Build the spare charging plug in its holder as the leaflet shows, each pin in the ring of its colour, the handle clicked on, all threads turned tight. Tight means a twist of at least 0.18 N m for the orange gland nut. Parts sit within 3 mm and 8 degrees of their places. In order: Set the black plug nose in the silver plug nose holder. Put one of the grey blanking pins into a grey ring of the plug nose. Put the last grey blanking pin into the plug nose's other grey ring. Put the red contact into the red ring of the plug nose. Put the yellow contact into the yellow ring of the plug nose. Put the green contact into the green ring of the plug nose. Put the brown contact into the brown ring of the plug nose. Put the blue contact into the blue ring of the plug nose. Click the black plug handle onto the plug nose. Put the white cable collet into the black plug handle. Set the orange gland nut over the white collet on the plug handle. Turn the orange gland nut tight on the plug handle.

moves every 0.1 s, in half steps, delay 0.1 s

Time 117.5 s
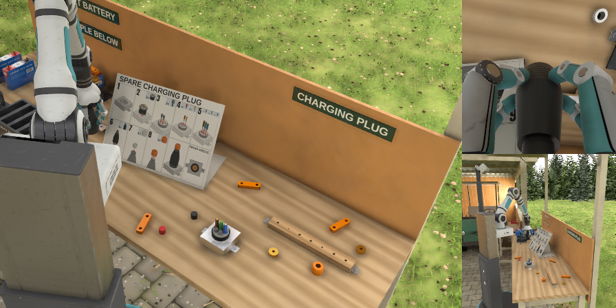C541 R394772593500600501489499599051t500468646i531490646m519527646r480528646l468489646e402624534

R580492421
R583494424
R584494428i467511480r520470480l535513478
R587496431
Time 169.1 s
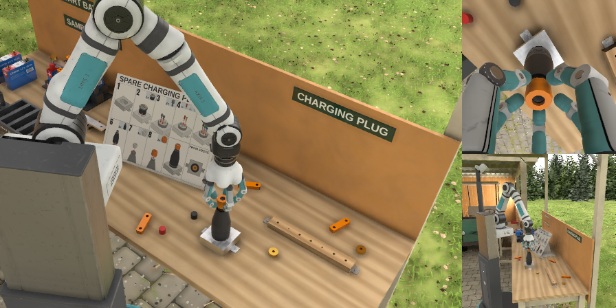C541 R508762496500600500591500459041t500471647i527491646m517523647r483523646l473491646e449618488

R499500499500394500500
R499500499500396500500
R499498499500396500500
R499498501500396500500
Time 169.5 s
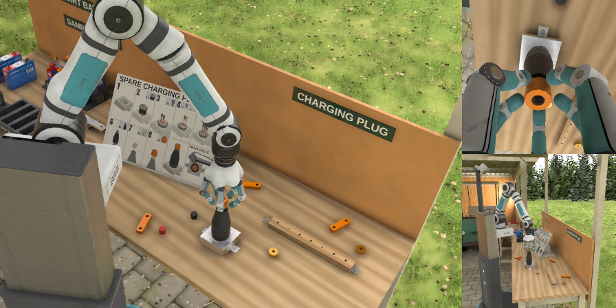C541 R508763496500600500596500526041t500471647i527491646m517523647r483523646l473491646e449618488

R499498501500394500500
R499498501500394500500
R499498499500396500500
R499500499500396500500
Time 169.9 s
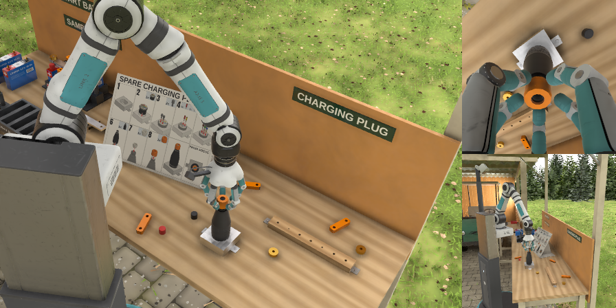C541 R508762496500600500549500587041t500471647i527491646m517523647r483523646l473491646e448618488

R499500499500396500500
R499498501500394500500
R499498501499394499500
R499498501499396499500
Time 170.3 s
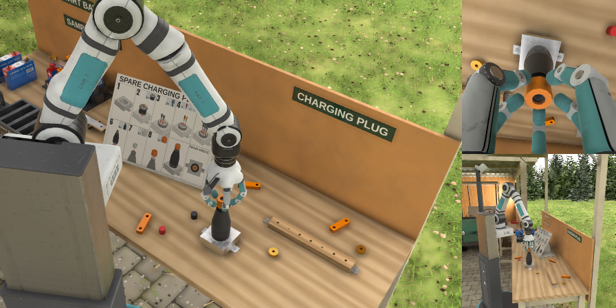C541 R508762496500600500464500593041t500471647i527491646m517523647r483523646l473491646e449618488

R497500500500396500500
R499500499500396500500
R499498499500396500500
R500498500500408500500
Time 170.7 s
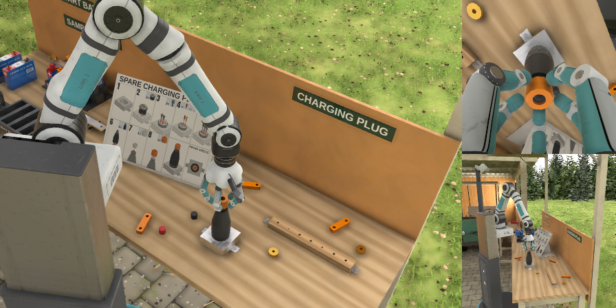C541 R508762496500600500409500541041t500471647i527491646m517523647r483523646l473491646e449618488

R499498501500430500500
R499500501500458500500
hold
R499498499500496500500
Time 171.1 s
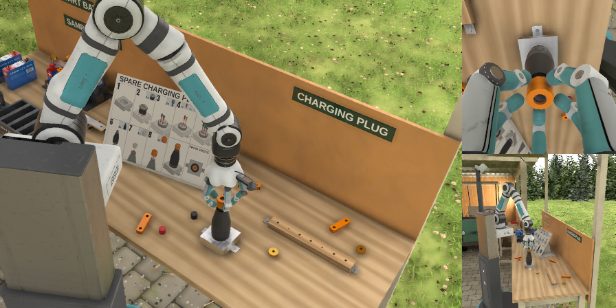C541 R508762496500600500400500508041t500471647i527491646m517523647r483523646l473491646e449618488

R499498499
Rt500504500i497501500m498497500r502497500l503501500
Rt500505500i496502500m497496500r503496500l504502500
Rt500505500i496502500m497496500l504502500
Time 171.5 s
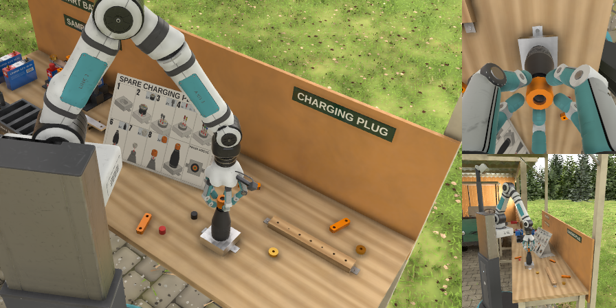C541 R508762496500600500400500507038t500473647i526491646m516522647r484522647l474491646e449618488

Rt500505500i495502500m497496500r503496500l504502500
Rt500505500i495501500m500499500r503496500l504501500
Rt500499500i499500500r503496500l505501500
Rt500505498i493502497m495493497r504495497l506502498
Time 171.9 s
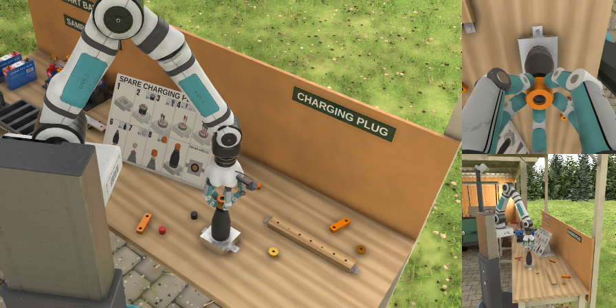C541 R508762496500600500400500507030t500476647i523493647m514519647r487518647l479493647e449618488

Rt500513493i482506490m488484490r510486490l516505491
Rt500517491i478507487m486481487r512483487l520507487
Rl519506488
R499498501500514500500r512484489
R499498501500534500500
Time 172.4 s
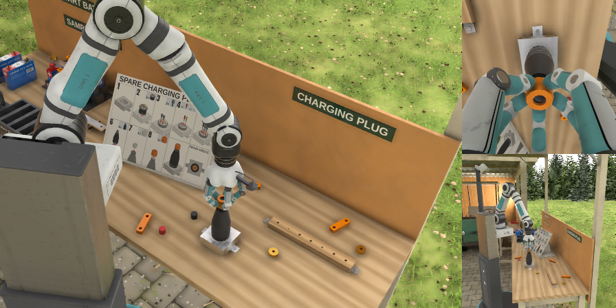C541 R508763496500600500401500511027t500478646i521493646m514518646r487517646l480494646e449618488

R499498501500560500500m486483488
R499498499501586499500
R499498499500602500500
R499498501500606500500t500517491i477508486m485481486r514481487l522505487
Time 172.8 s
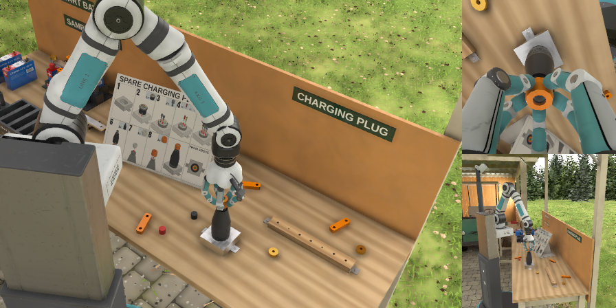C541 R508763495500600500423500564027t500478646i521493646m514518646r488517646l480494646e449618488

R499498501500604500500t500519490i475509484m483479484r515479485l525506485
R499498501500604500500t500521488i472509481m481477481r517477482l527507482
R499498501500606500500i472509482
R499498501500606500500m482477482
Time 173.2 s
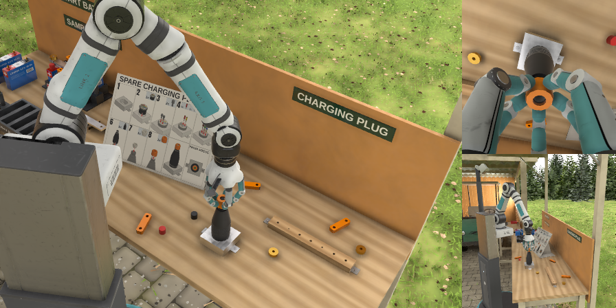C541 R508763496500600500491500600027t500479646i521493646m513518646r487517646l480494646e449618488

R499498499500604500500i473509482
R499498499500604500500
R499498501500606500500
R499498501500606500500
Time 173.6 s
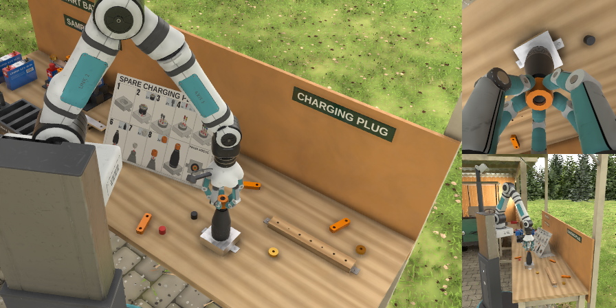C541 R508763496500600500564500577027t500479646i520494646m513518646r487517646l480494646e449618488

R499498501500604500500
R500498500500604500500
R499498499500606500500
R497498500500606500500
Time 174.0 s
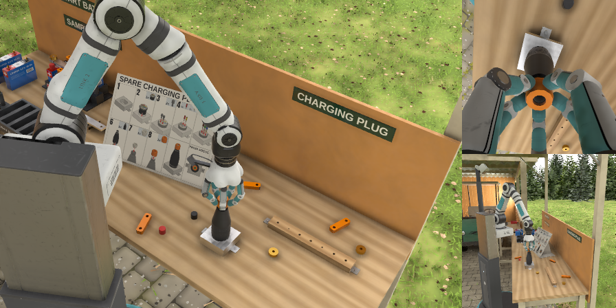C541 R508763496500600499600500509027t500479646i520494646m513518646r487517646l480494646e449618488

R499498501500604500500
R499498501500604500500
R500498500500606500500
R499498499500606500500
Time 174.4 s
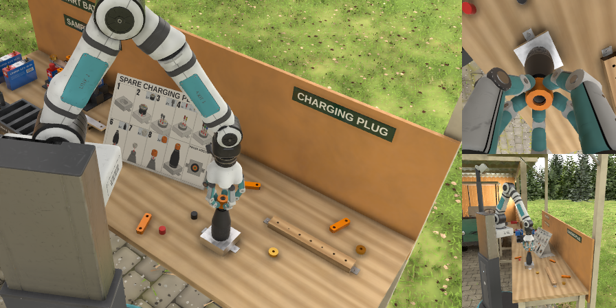C541 R508763496499600500577500436027t500479646i520494646m513518646r487517646l480494646e449618488

R497498500500604500500
R497498500499604499500
R499498501499606499500
R499498501501606499500
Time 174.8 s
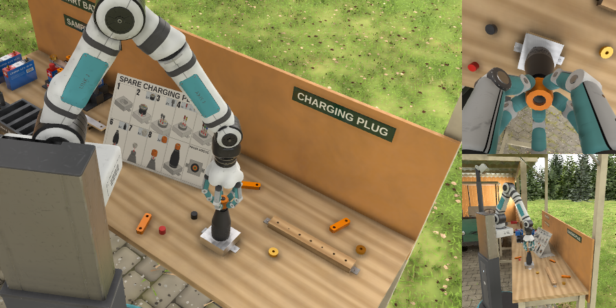C541 R508763496499600500510500400027t500479646i520494646m513518646r487517646l480494646e449618488

R500498500501606499500
R499498499500604500500m481478482r518478482l528506482
R497498500500604500500
R499498501500604500500
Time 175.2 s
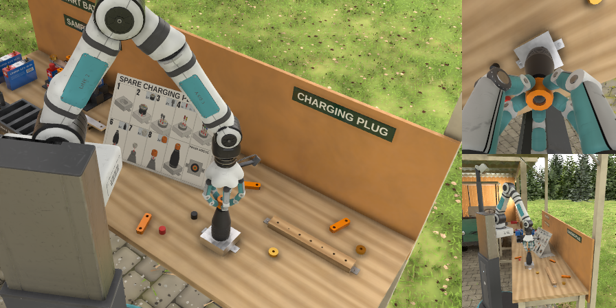C541 R508763496500600500437500422027t500479646i521494646m513518646r487517646l480494646e449618488

R499498501500592500500
R499498501500570500500
R497496500500542500500
R499496499500518500500t500518490i476507486m484481486r516481486l524505485
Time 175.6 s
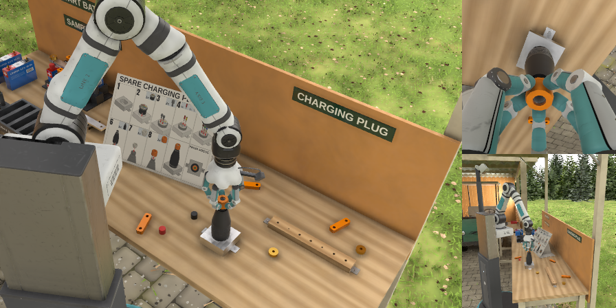C541 R508763496500600500406500465027t500479646i521494646m513518646r487517646l480494646e449618488

Rt500515492i480506489m486484489r513485489l520504488
R499498501
R499498501t500514493i481506490m486485490l519504489
Rt500507497i490503496m493492496r506493496l510502496
Rt500500499i499500500m500499500r500499500l501500500
Rt500499500i500500499m500500499r499500500l499500500
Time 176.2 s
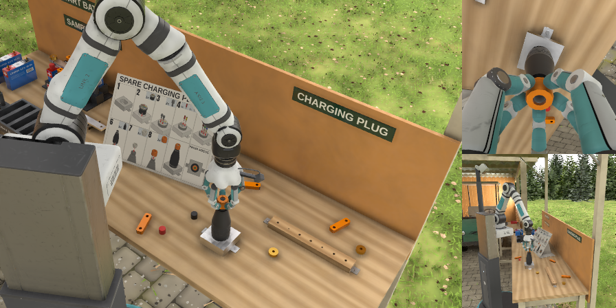C541 R508763496500600500406500467030t500477647i522493647m514519647r486518647l479493647e449618488

Ri500500499m500500499r500500499
Rt500500499i500500499m500500499r500501499l500500499
Rt500499499i501500499m500501499l499499499
Rt500495500i505499500m503504500r497504500l495498500
Ri505498500m503505500l495498500
Rm502503500
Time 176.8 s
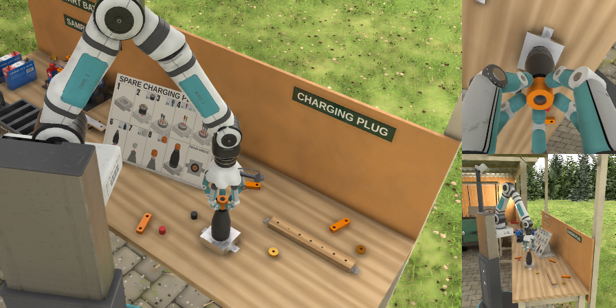C541 R508763496500600500406500467039t500472646i526492646m517523646r484522646l474492646e449618488

Ri501499500
R497498500500486500500
R497498500500464500500
R500500500500438500500
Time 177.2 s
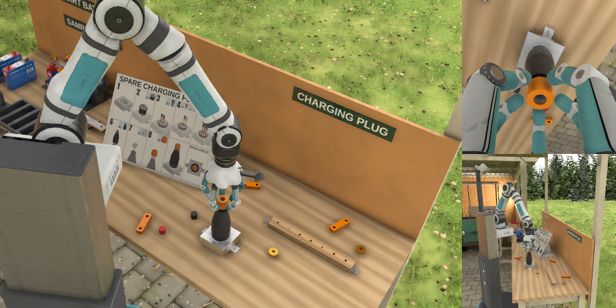C541 R508763496500600500411500455042t500471647i528491646m517524646r483523646l473491646e449618488

R500500500500414500500
R500498500500400500500
R497498500500396500500
R497498500501396499500
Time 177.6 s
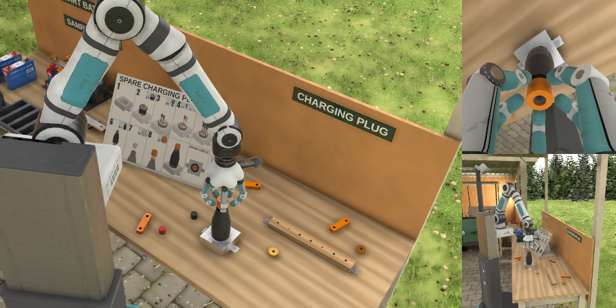C541 R508763496499600500461500408042t500471647i528491646m517524646r483523646l473491646e449618488

R497500500501396499500
R500500500500396500500
R500498500500396500500
R500498500500396500500
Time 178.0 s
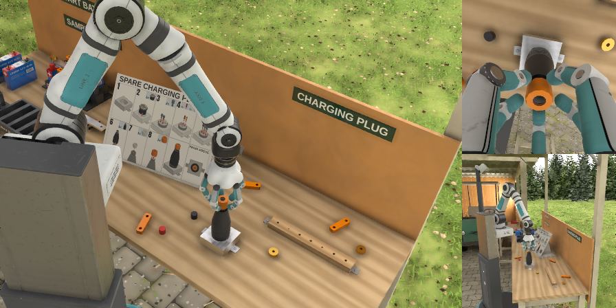C541 R508763496500600500536500407042t500471647i528491646m517524646r483523646l473491646e449618488

R497498500500396500500
R497500500500394500500
R497500500500394500500
R500498500500396500500
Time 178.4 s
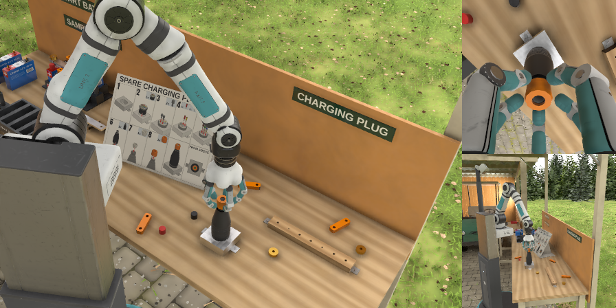C541 R508763496500600500592500460042t500471647i528491646m517524646r483523646l473491646e449618488

R500498500500396500500
R500498500500398500500
R497500500500416500500
R497500500500438500500
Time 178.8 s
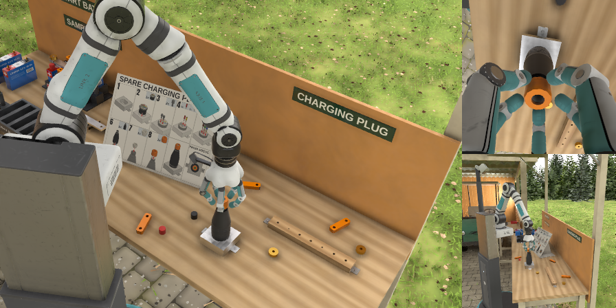C541 R508763496500600500595500530042t500471647i528491646m517524646r483523646l473491646e449618488

R499498501500464500500
R500498500
hold
Rt500501500r501500500l501500500
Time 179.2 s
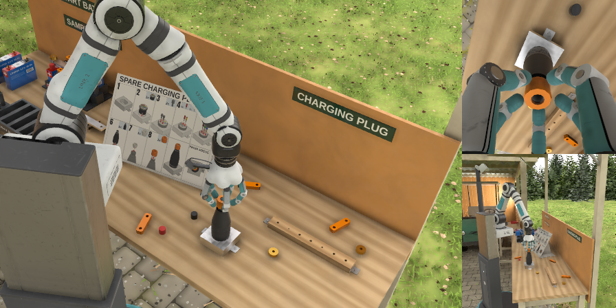C541 R508763496500600500589500545042t500471647i528491646m517524646r483523646l473491646e449618488

Rt500505500i496501500m498497500r503497500l504501500
hold
Rt500505500i496501500m497497500r502496500l504501500
Rt500505500i496501500m497496500r502496500l504501500
Rt500501500i496502500r502496500l504501500
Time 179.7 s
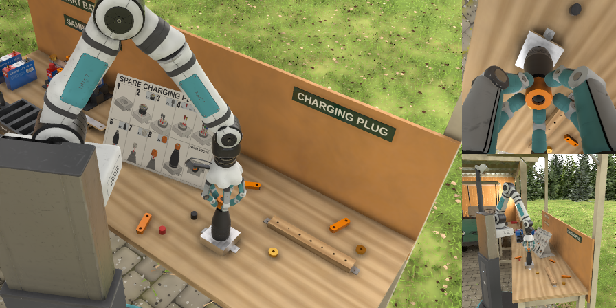C541 R508763496500600500589500545034t500476647i524492646m515521646r486520646l476492646e449618488

Rt500499500i496502500m498496500r499500500l504502500
Rt500504498i497501498m498497498r503496498l503501498
Rt500513494i486504492m492489493r510487492l514505492
Rt500518491i480507488m488483488r514481487l521507487
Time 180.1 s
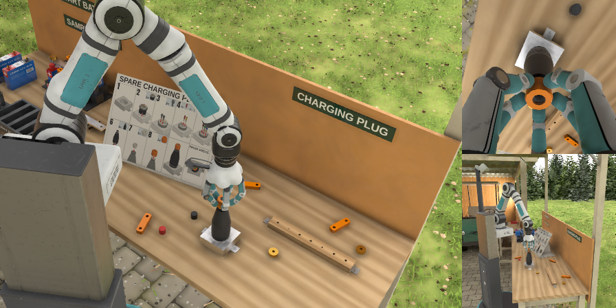C541 R508763496500600500590500545029t500478647i521493646m513518646r487519647l479493646e449618488

R497498500500502500500t500516492r513482488l520506489
R497498500500516500500i481506489m488484489
R499498501500536500500
R500498500500562500500m487484489l518506490
